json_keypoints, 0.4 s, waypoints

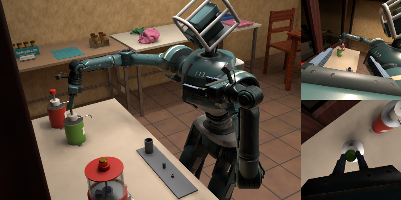R 563 -447 1023, 29 -9 -95, -33 -94 -1, 33. L 240 218 1300, 24 -97 -7, -97 -23 -8, 110. Base. Camera 847 1059 1751, -40 -80 -44, -88 47 -5
{"right": {"points": [528.7, -436.1, 1137.2, 571.9, -422.4, 1023.0, 554.3, -472.3, 1022.7]}, "left": {"points": [211.3, 334.5, 1307.9, 176.7, 203.1, 1294.7, 302.8, 233.2, 1305.1]}, "base": [0.0, 0.0, 0.000]}

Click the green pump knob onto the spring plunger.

{"right": {"points": [531.8, -436.6, 1136.5, 573.5, -415.3, 1021.0, 550.9, -479.3, 1020.9]}, "left": {"points": [214.4, 332.2, 1308.6, 179.8, 200.9, 1295.2, 305.9, 231.0, 1305.3]}}
